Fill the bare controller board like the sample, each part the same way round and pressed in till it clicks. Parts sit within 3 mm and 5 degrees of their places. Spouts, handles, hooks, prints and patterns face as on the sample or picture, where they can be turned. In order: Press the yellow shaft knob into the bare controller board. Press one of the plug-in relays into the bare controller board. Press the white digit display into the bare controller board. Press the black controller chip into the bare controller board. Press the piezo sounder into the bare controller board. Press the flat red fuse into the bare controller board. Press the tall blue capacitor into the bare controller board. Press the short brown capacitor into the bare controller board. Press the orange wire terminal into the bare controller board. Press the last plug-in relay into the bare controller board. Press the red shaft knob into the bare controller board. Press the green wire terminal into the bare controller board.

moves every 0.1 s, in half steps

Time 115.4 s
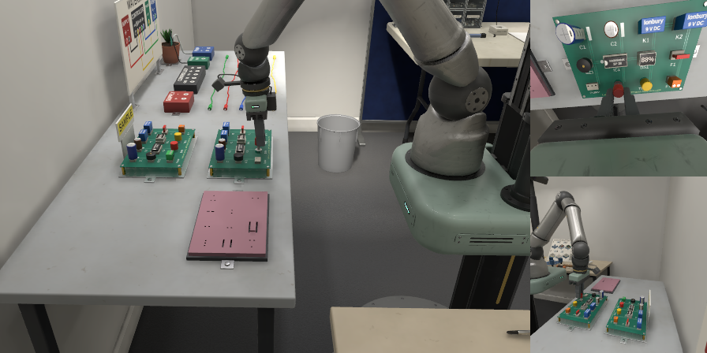C530 R497630504509600500503500600017e538509458

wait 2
R500500500
hold
R500502500
R500504500
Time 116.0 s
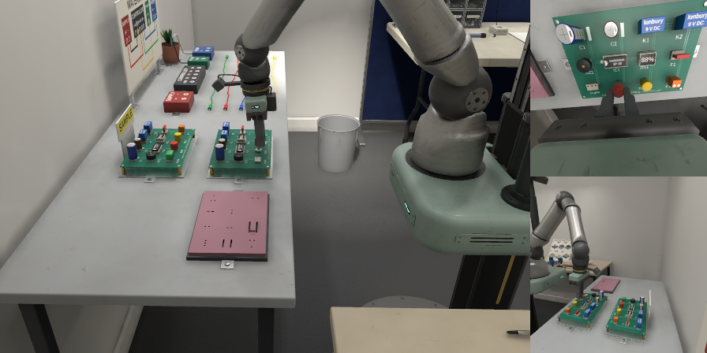C530 R497631504509600500503500600017e538509458

R500506500
R500506500
R500504500
R500504500
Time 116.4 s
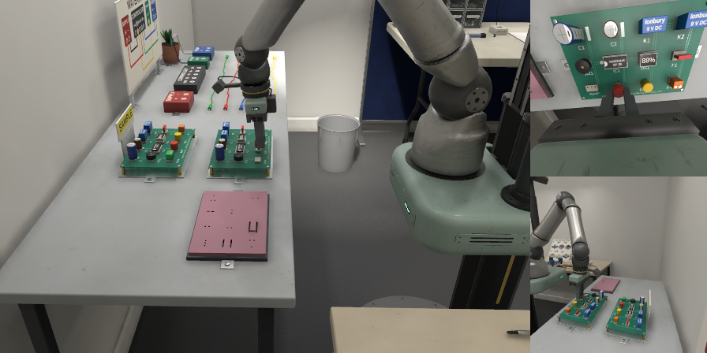C530 R497632504509600500503500600017e538510458

hold
hold
hold
R498506501
R498512501
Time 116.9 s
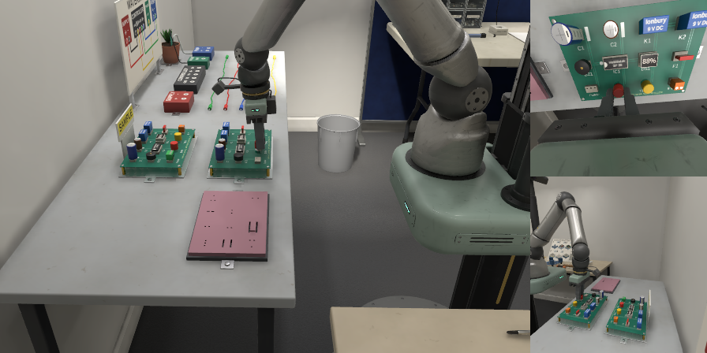C530 R497633504509600500503500600017e537510458

R500514500
R500512500
R500516500
R500520500
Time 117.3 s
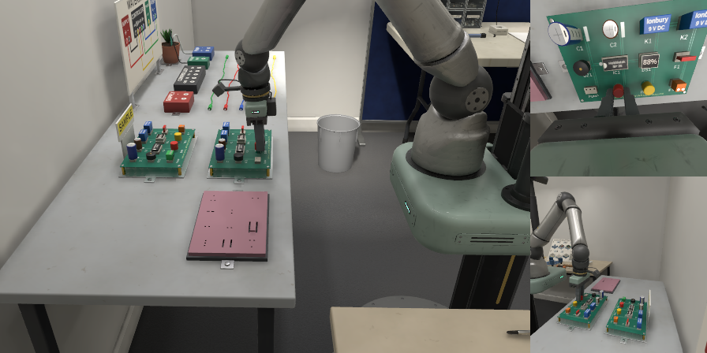C530 R497634504508600500503500600017e536511458

R500522500
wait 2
R500514500
R500508500
R500502500
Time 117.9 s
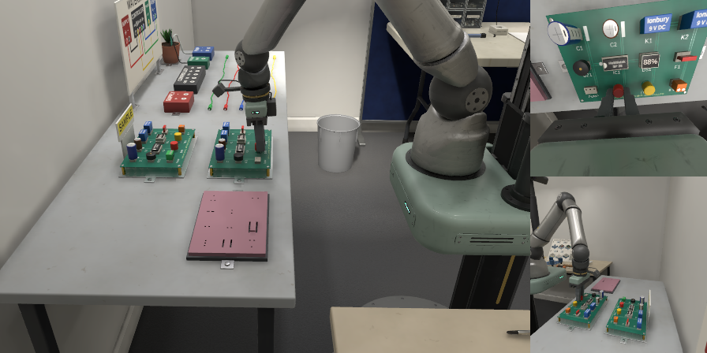C530 R497634504508600500503500600017e536511458

R500500500
R500498500
hold
hold
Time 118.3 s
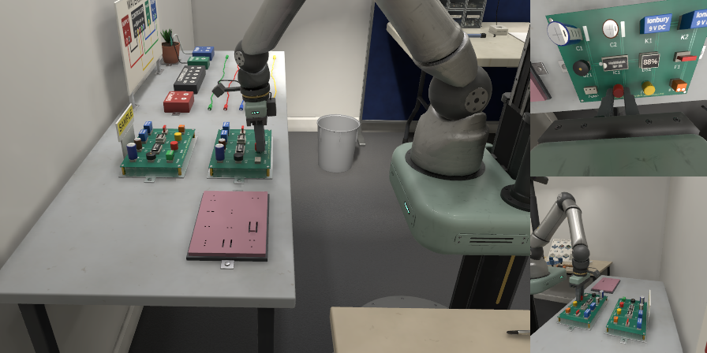C530 R497634504509600500503500600017e536511458

R500498500500498500522
hold
R500500500500500500500
hold
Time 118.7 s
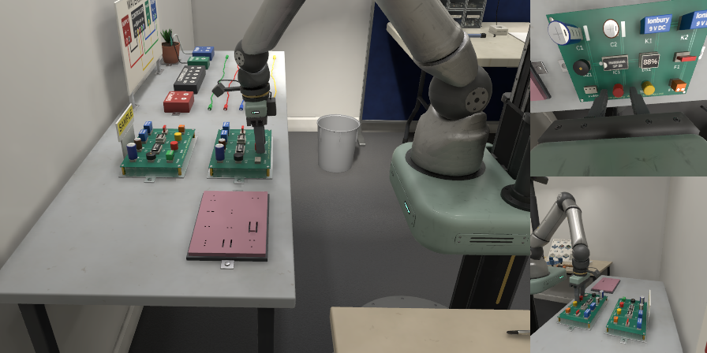C530 R497634504509600500503500600039e536511458

hold
hold
R500494500
R500486500
R499476498
